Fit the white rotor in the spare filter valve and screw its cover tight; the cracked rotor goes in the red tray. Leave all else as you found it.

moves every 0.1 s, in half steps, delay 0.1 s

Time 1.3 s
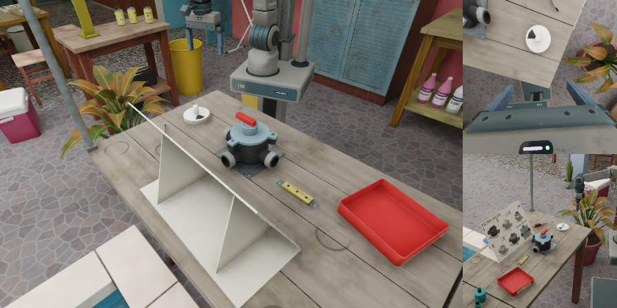C541 R474589501500600500410500543110e527506567

hold
R500496500
R500484500e500484500
R500470500e500468500
R500456500e500456500
R500446500e501456502
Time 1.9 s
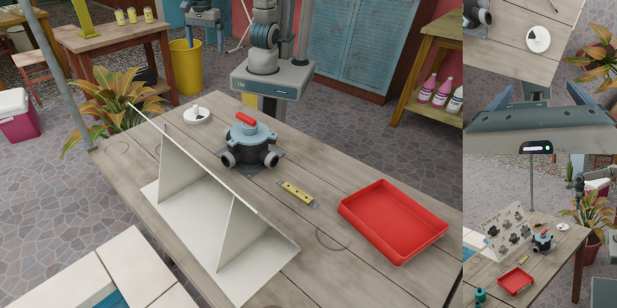C541 R474585501500600499410500543110e527501567

R500448500e501456502
R500452500e500456500
R500456500e500456500
R500458500e500456500
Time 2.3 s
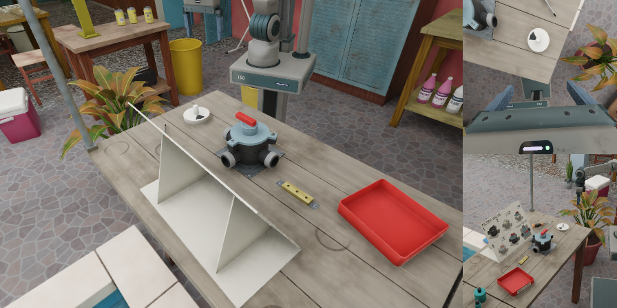C541 R474574501500600499410500543110e527491567

R500458500e500456500
R500458500e500456500
R500456500e500456500
R500458500e500456500
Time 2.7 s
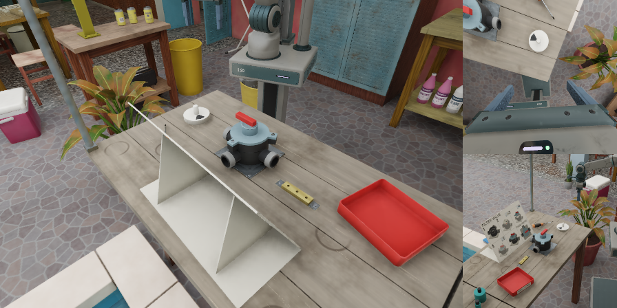C541 R474565501500600499410500543110e527483567

R500466500e499456498
R500480500e497468497
R500494500
hold
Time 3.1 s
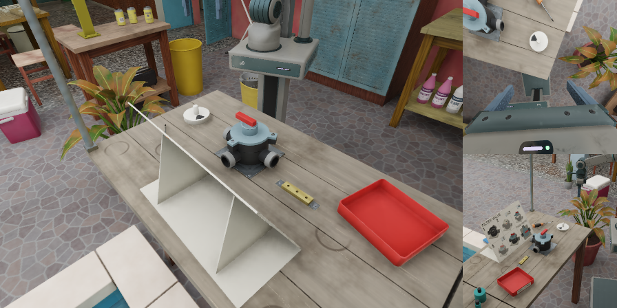C541 R474560501500600500410500543110e527476567

hold
hold
hold
B501500494
B505500479
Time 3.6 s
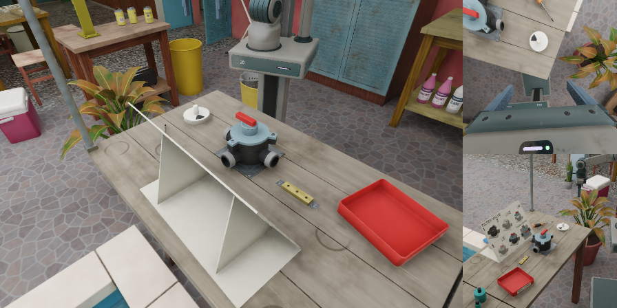C541 R474560501500600500410500543110e527476567

B509500460
R496500499 B512499448
B511499450
B508500465
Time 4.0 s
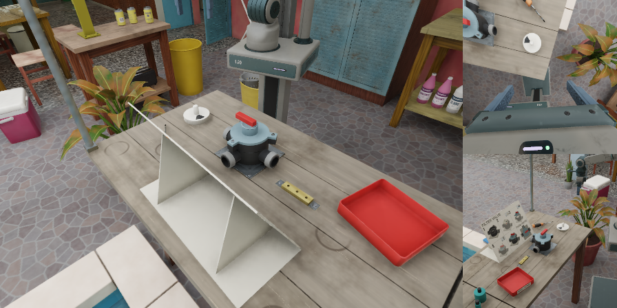C541 R462560505500600500415500552110e522476565

hold
R504498499
hold
R502500499
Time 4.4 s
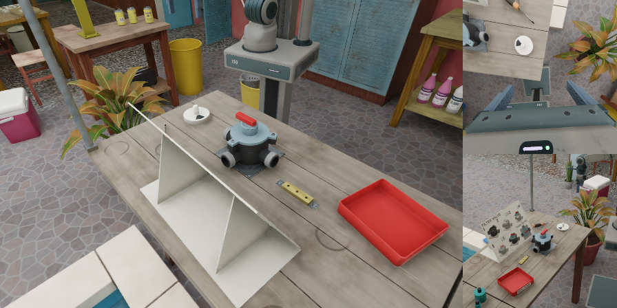C541 R459559508500600499417500556110e521476565

hold
hold
hold
R512518484500504500460
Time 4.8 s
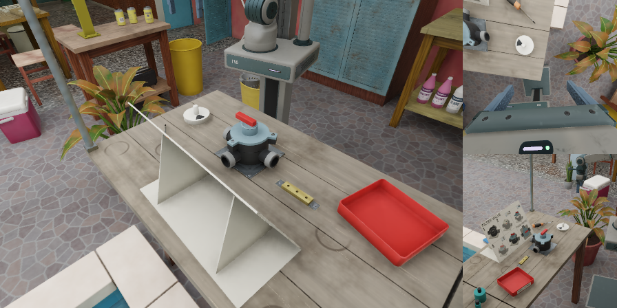C541 R459560507500600500417500556110e522476565

R524536466500508500460
R536554449500512500473
R542562441500514500500
R547568437500514500500
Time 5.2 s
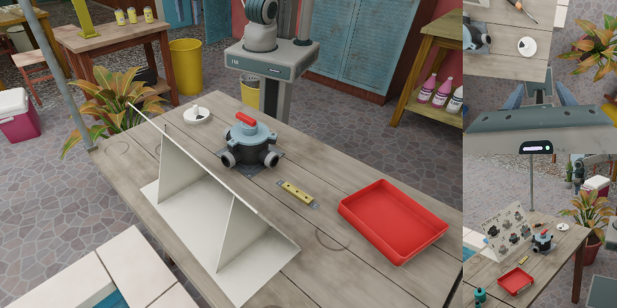C541 R463566501500600500420500560065e520477562

R548570435500514500500
R548570433500516500500
R548570433500516500500
R546568435500516500500
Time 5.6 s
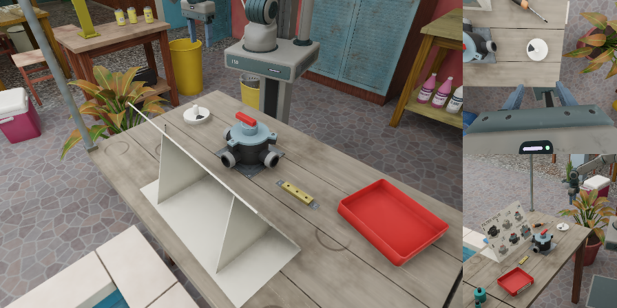C541 R474582486500600500428500569065e514480549

R545566438500514500500
R537556448498512501500
R528544459498510501500
R516524477
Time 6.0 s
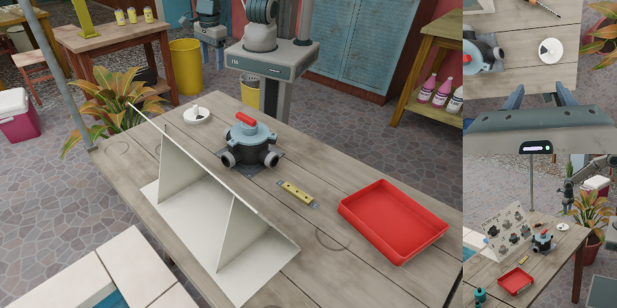C541 R482595474500600500435499576065e511484538

R507508490
hold
R500500500
hold
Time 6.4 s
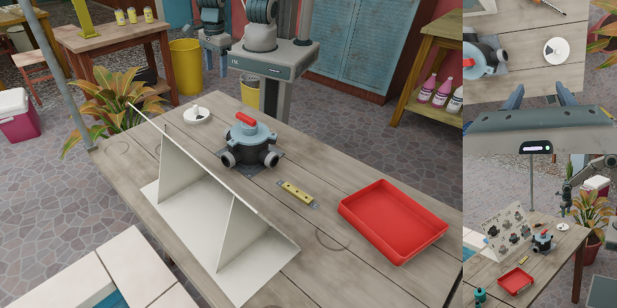C541 R484597472500600500436500577065e511485537

hold
hold
R480512481495528497500
R459526457491558496500
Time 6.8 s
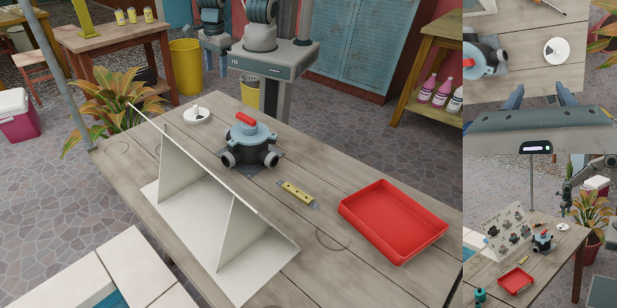C541 R484597472500600500436500577065e510485537

R437542437488586493500
R428548427487600489500
R422552420486606485500
R419552419485608483500
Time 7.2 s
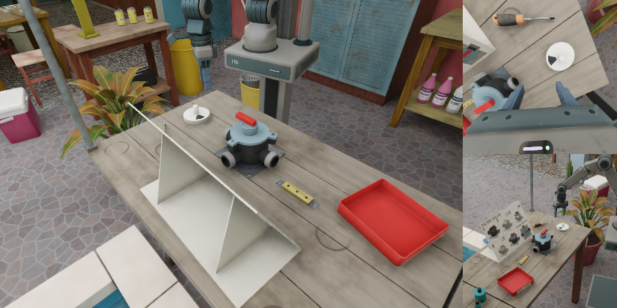C541 R471606459503600490494510599065e502494523

R419552419484610480500
R419552419485610477500
R419552419486608473500
R422550420488604470500
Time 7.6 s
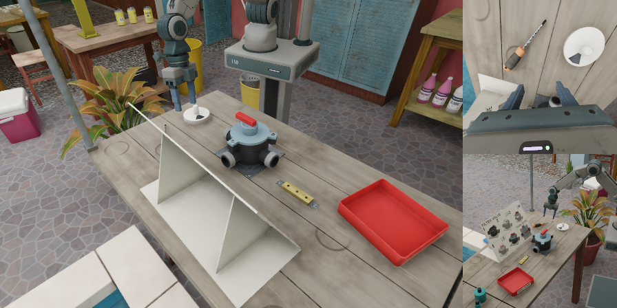C541 R455616442506597477566513574065e493508510

R431544432490590472500
R446534447492570477500
R470518467494542485500
R488506487
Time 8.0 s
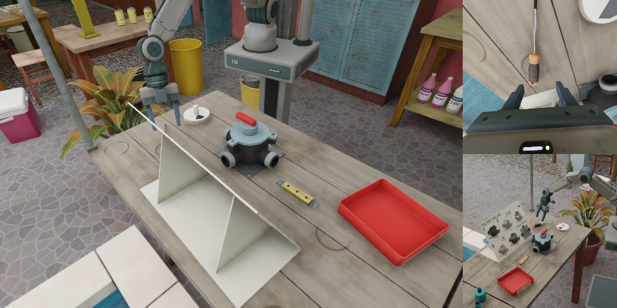C541 R442625430507594468597501525065e487521503

hold
hold
hold
R499518496500502500500
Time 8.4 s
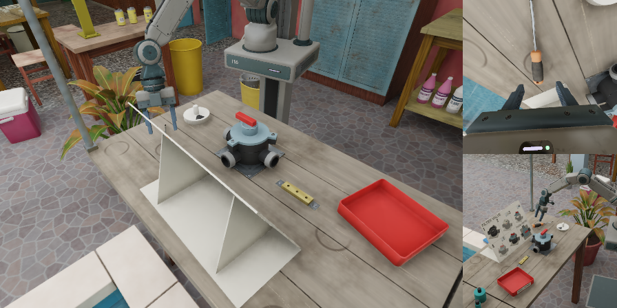C541 R441625429508594466598500522065e487522503

R497536490500506500500
R500554484500506500500
R499556482500506500500
R502552485
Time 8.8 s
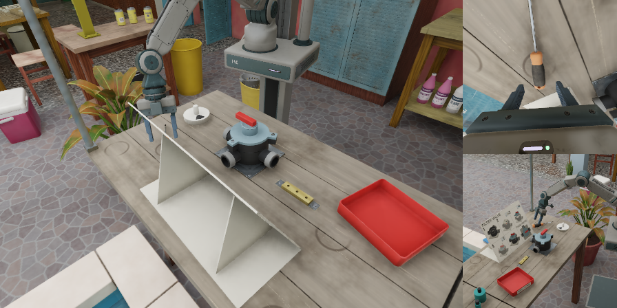C541 R441634426506594466598500518065e485528500

R500544485
R503532489
R502522491
R501510496
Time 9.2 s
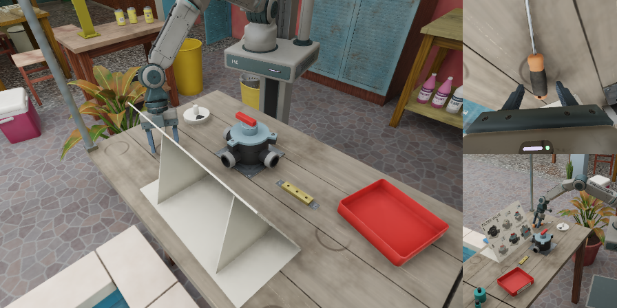C541 R441642424506594466598500517065e484534497

hold
hold
R501500502500500500460
R500500500500500500460
R500500500500500500460
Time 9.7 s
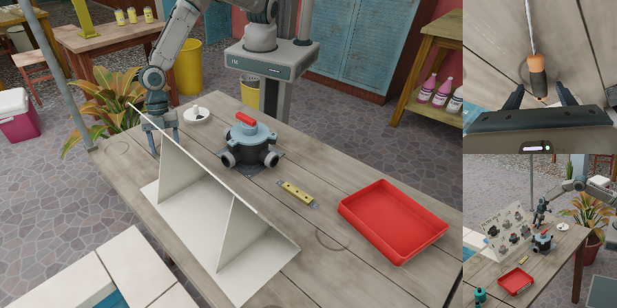C541 R441642424506594466598500517048e484534497

R500500500500500500467
hold
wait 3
R501482502
R501462504502498501500
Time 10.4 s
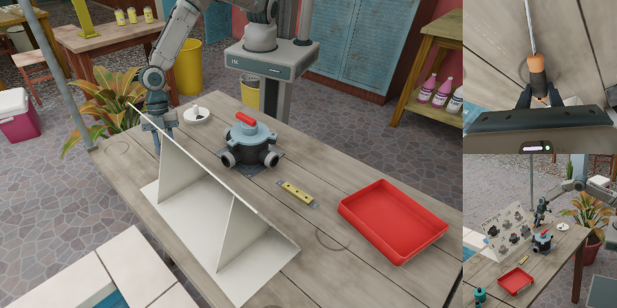C541 R441642423506594466598500518031e484534497

R507434509504490501500
R514418515507478502500
R526404526509466504500
R539400537513458503500
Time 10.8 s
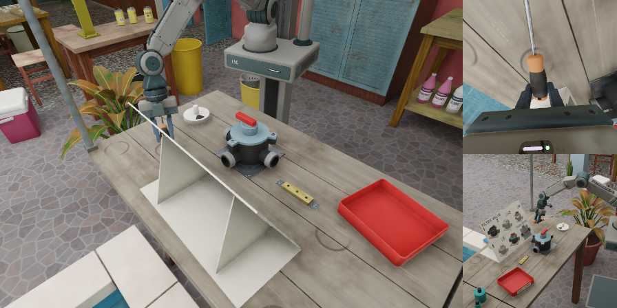C541 R443629426508595470596500527031e487527499

R555404549515452500500
R566412557515450500500
R575420562512448499500
R584426562512448497500
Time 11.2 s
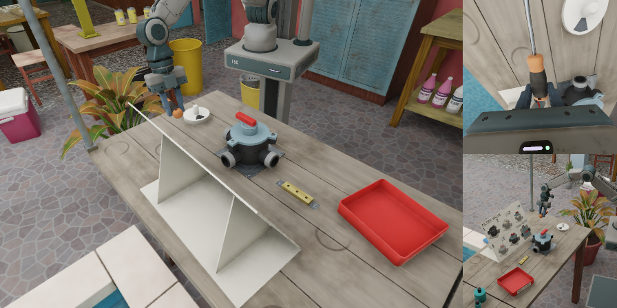C541 R457608437516597484579497561031e496509508

R592436562510448493500
R598444560510448491500
R603452558510448491500
R607456555509448489500
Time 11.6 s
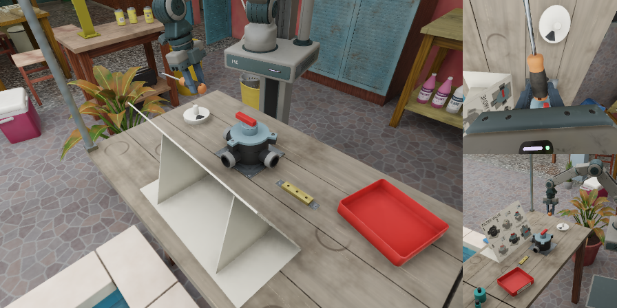C541 R473597448523597495556490582031e501500515

R612464552507448488500
R615472547506450486500
R621480541506450484500
R622486535503450482500
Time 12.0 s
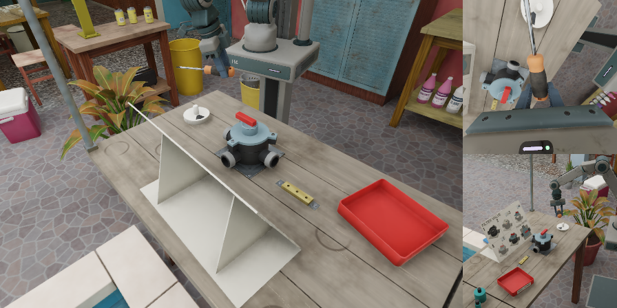C541 R499590459532594511519482597031e510492523

R622494526503450481500
R622502522503452481500
R622514514500452479500
R619524509499454475500
